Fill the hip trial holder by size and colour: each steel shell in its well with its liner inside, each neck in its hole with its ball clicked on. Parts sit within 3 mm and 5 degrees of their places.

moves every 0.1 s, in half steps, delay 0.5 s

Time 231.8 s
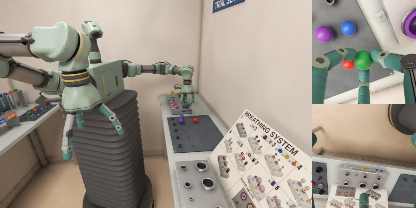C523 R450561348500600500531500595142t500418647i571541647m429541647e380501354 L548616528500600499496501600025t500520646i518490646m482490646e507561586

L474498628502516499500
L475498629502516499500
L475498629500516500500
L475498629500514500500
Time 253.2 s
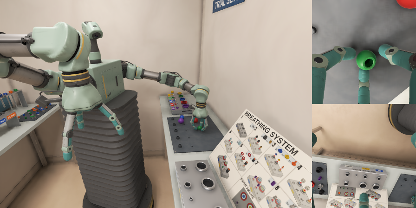C523 R450561348500600500531500595142t500418647i571541647m429541647e380501354 L562640480500600500548500588037t500534647i520489646m480489647e522573538

L516496533
L510498525
hold
hold
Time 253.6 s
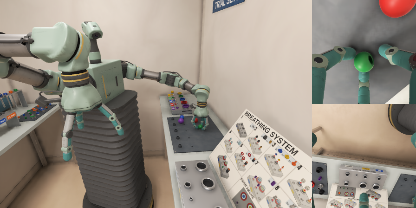C523 R450561348500600500531500595142t500418647i571541647m429541647e380501354 L565641485500600500548500588037t500534647i520489646m480489647e522573541

hold
hold
hold
L499496506t500496500i506497500m494496500
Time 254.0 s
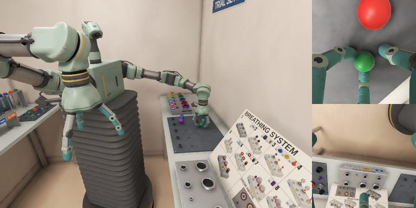C523 R450561348500600500531500595142t500418647i571541647m429541647e380501354 L568641490500600500548500588037t500534647i520489646m480489647e522572544

L502496510
L505494514m495497500
L504494512
L502496510
hold
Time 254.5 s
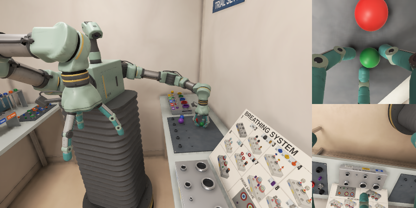C523 R450561348500600500531500595142t500418647i571541647m429541647e380501354 L568641491500600500548500588037t500534647i520488646m480489647e522572544

hold
hold
Lt500495500i497502500m504503500
Lt500494500i496502500m505503500
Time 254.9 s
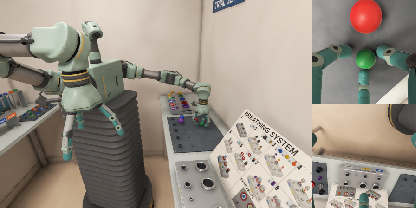C523 R450561348500600500531500595142t500418647i571541647m429541647e380501354 L569640492500600500548500588043t500530647i526486646m475485647e522572545

L499496503t500494500i496502500m505503500
Lt500494500i496502500m505503500
Lt500494500i496502500m505503500
Lt500494500i496502500m505503500
Lt500499499i499500500m502501499
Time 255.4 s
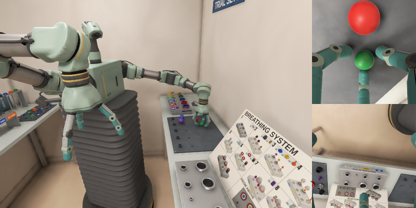C523 R450561348500600500531500595142t500418647i571541647m429541647e380501354 L569640493500600500548500588040t500527647i525486646m476486647e522572545

Lt500495497i494504497m507504496
Lt500490495i488507494m513508493
Lt500487494i484509492m516510491
L497496502t500488495m515509492e498508494
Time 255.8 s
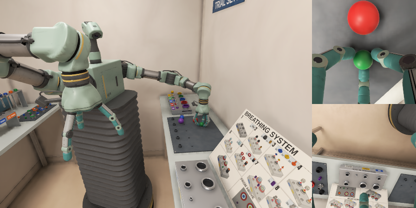C523 R450561348500600500531500595142t500418647i571541647m429541647e380501354 L569640493500600500548500588028t500521647i521488647m481489647e522572545

L497480502500498500500i485508493
L498462504
L497434509500496500500
L492416520
